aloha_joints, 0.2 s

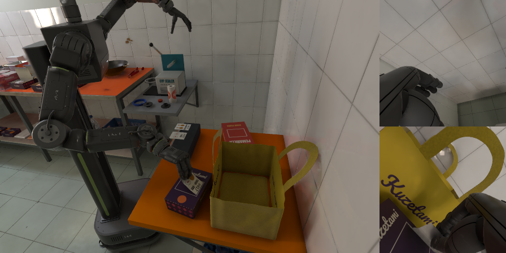R joints -26 42 7 107 -24 -52 70, 405 -525 108, 24 -43 -87, 72 -53 45, 0, tips 13 33 104, 18 42 106, 3 43 105, -11 39 102, -23 40 92. L joints 135 45 -117 111 88 -68 65, 522 162 481, 0 0 -100, -100 0 0, 81, tips 13 10 103, 18 -89 104, 3 -90 105, -11 -90 102, -24 -88 86. Torso joints 882. Base. Camera 357 -1030 622, 12 84 -53, 98 -19 -8
[2.358, 0.779, -2.037, 1.931, 1.537, -1.194, 1.136, 1.00, 0.013, 0.010, 0.103, 0.018, -0.089, 0.104, 0.003, -0.090, 0.105, -0.011, -0.090, 0.102, -0.024, -0.088, 0.086, -0.450, 0.731, 0.129, 1.861, -0.414, -0.913, 1.217, 0.00, 0.013, 0.033, 0.104, 0.018, 0.042, 0.106, 0.003, 0.043, 0.105, -0.011, 0.039, 0.102, -0.023, 0.040, 0.092, 0.882, 0.000, 0.000, 0.000]

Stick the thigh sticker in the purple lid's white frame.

[2.358, 0.779, -2.037, 1.931, 1.537, -1.194, 1.136, 1.00, 0.013, 0.010, 0.103, 0.018, -0.089, 0.104, 0.003, -0.090, 0.105, -0.011, -0.090, 0.102, -0.024, -0.088, 0.086, -0.408, 0.845, 0.091, 1.844, -0.078, -1.008, 1.072, 0.00, 0.013, 0.038, 0.103, 0.018, 0.039, 0.105, 0.004, 0.041, 0.105, -0.010, 0.039, 0.102, -0.023, 0.040, 0.092, 0.882, 0.000, 0.000, 0.000]
